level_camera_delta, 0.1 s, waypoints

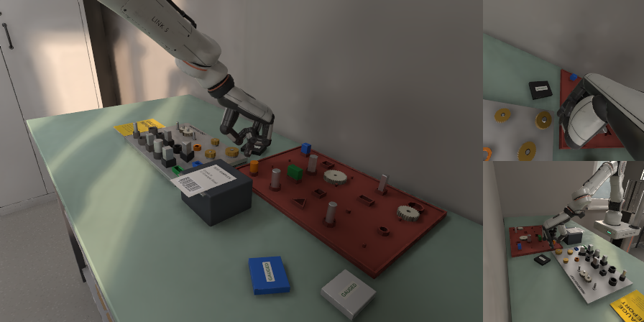R 29 353 733, 0 100 0, 96 0 29, 0, tips 30 62 114, 24 68 177, 9 62 106, -14 57 94, -31 55 85. Base. Camera 394, 2 46 89, 100 -3 0

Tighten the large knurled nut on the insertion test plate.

R500476500500499500500t500500500i500500500m500499501r500500500l500500500 B500500500
